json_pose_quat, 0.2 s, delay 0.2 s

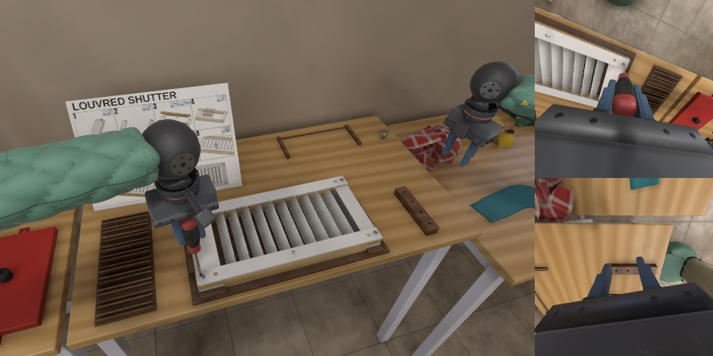R 642 -477 161, 0 0 -100, -97 -23 0, 44. L 550 218 208, 1 0 -100, -12 99 0, 29. Base. Camera 139 193 736, 68 -21 -70, -29 -96 1
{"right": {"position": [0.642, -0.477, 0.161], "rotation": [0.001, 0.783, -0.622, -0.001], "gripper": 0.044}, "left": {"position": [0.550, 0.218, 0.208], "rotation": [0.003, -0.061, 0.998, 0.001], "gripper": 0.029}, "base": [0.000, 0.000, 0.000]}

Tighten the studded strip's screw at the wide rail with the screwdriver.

{"left": {"position": [0.549, 0.215, 0.203], "rotation": [-0.001, 0.363, 0.932, 0.001], "gripper": 0.000}}
